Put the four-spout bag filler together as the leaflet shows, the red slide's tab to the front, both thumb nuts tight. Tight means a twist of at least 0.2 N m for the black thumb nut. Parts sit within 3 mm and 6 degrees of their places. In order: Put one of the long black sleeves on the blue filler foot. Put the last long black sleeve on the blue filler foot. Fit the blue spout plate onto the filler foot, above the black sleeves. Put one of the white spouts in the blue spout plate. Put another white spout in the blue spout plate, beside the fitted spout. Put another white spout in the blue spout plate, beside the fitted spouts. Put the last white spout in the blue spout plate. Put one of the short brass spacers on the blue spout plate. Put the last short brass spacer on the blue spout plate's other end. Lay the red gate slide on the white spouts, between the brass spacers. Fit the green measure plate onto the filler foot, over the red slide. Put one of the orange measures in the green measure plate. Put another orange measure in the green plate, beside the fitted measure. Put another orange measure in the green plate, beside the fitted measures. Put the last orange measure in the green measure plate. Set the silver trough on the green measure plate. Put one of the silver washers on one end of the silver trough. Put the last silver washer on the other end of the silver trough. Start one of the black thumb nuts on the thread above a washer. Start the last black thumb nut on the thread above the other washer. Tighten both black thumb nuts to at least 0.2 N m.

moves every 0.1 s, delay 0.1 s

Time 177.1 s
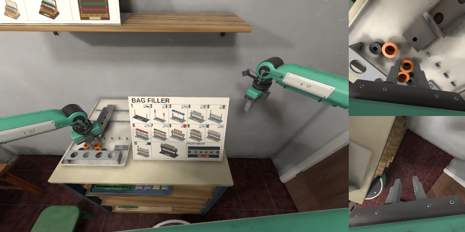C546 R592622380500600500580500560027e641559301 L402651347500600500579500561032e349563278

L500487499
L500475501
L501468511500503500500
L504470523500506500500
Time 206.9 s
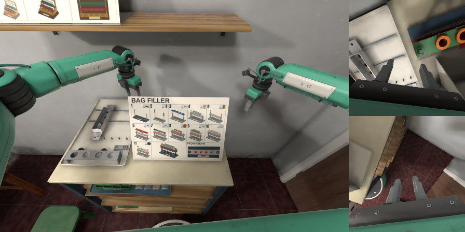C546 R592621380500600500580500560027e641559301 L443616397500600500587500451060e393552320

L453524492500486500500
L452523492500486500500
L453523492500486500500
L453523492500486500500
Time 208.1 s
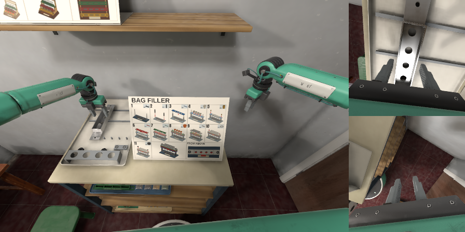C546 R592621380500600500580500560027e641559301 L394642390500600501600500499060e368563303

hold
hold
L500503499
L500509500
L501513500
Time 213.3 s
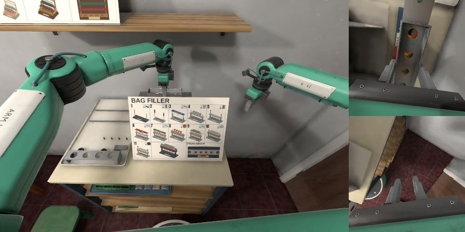C546 R592622380500600500580500560027e641559300 L486610400500600500502500600050e425548329

hold
L499502498
L499507498501500501500
L499508498
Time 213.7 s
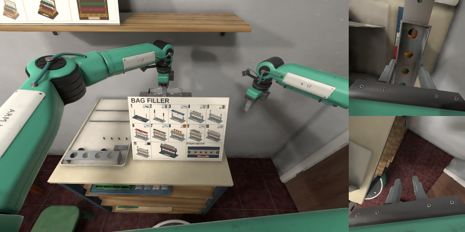C546 R592622380500600500580500560027e641559300 L486611400500600501502499600050e425548329

L499506498
L499506498
L498506498
L498505498
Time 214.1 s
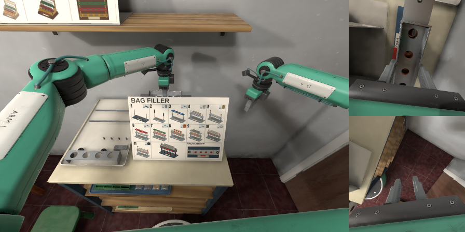C546 R592622380500600500580500560027e641559300 L487615400499600501502499600050e425550329

L499505498
L499505498
L499505499
L499503499500500499500
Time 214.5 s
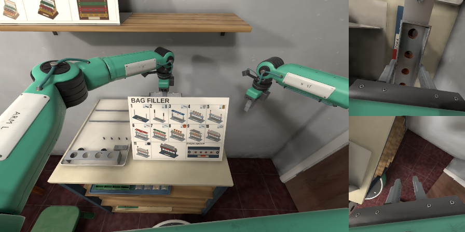C546 R592622380500600500580500560027e641559300 L486618399499600501502499600050e425551329

hold
hold
hold
L499500498500500501510
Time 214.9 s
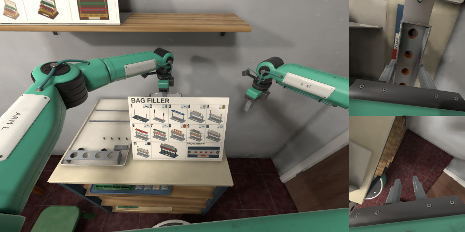C546 R592622380500600500580500560027e641559301 L487619400501600501502499600050e425552329

L499500498500500501507
L499499499
hold
L499497499
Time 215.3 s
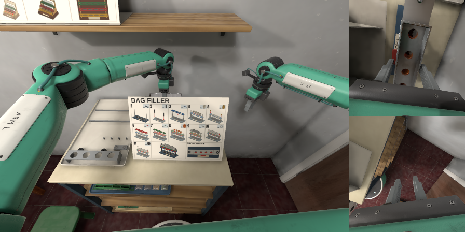C546 R592622380500600500580500560027e641559300 L486619400500600501502499600060e425552329

L498488498
L495479499
L482479501
L467485502
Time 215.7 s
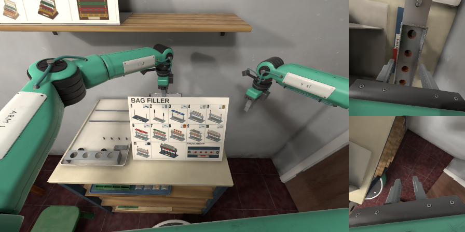C546 R592622380500600500580500560027e641559300 L485613400500600501502499600057e425550329

L453493501
L446497499500500500469
L445501495500499500500
L447503490
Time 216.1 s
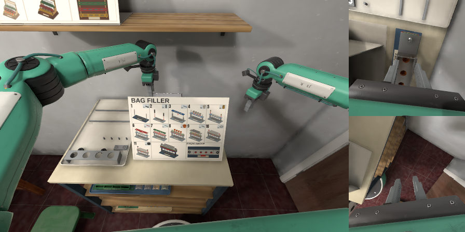C546 R592622380500600500580500560027e641559300 L466611400500600501502499600027e411548326

L450511484
L452518479
L457525474
L462529470e463508480
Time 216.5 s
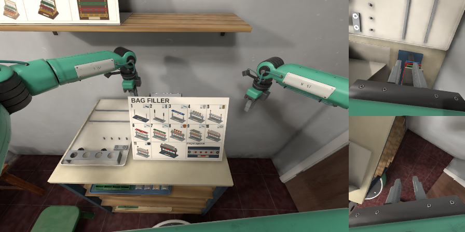C546 R592622380500600500580500560027e641559300 L445617393500600501501499600026e392549319

L467531466
L472530462499499500500
L477530458
L481529455
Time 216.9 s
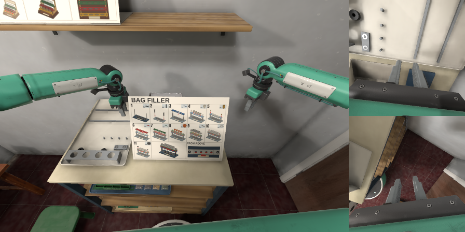C546 R592621380500600500580500560027e641559301 L432630379500600501500499600026e377552310

L486527452
L489526451
L493525450
L496523453e483507482
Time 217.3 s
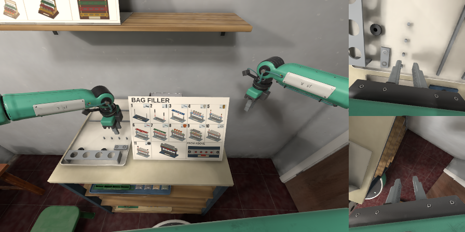C546 R592621380500600500580500560027e641559301 L427642359500600501500499600026e364556299

L498518464e489504488
L499513477
L499507489
L500502496
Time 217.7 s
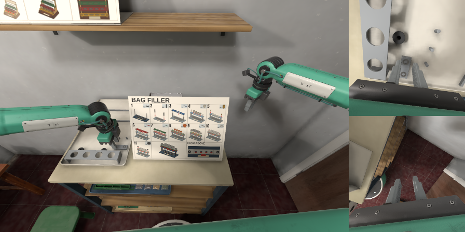C546 R592621380500600500580500560027e641559301 L426649346500600501500499600026e359559293

hold
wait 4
L500499500
hold
hold
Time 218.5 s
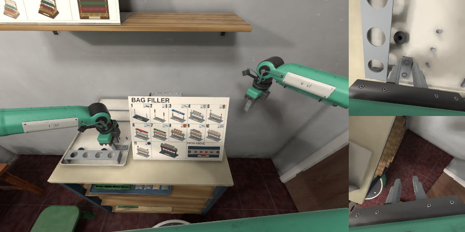C546 R592621380500600500580500560027e641559301 L426650346500600501500499600026e359559293

L500499499
hold
L500501499
L500506499
L499509498
L499508499
L499504499
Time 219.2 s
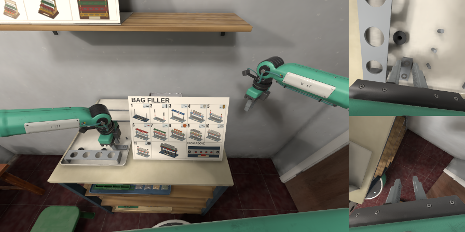C546 R592621380500600500580500560027e641559301 L426652346500600501500499600026e359560293

L500501499
hold
L500499499500500500474
hold
hold
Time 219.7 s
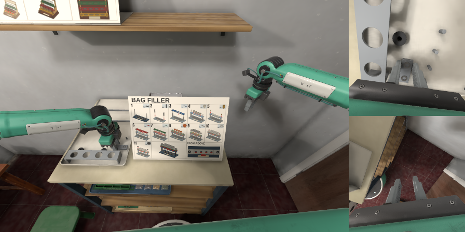C546 R592621380500600500580500560027e641559301 L426653346500600500500500600026e359561294

hold
hold
L499501499
hold
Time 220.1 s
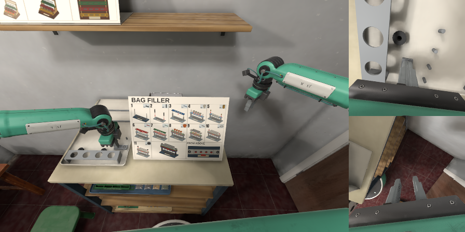C546 R592621380500600500580500560027e641559301 L426653346500600500500500600000e359561294

hold
hold
L500499499
hold
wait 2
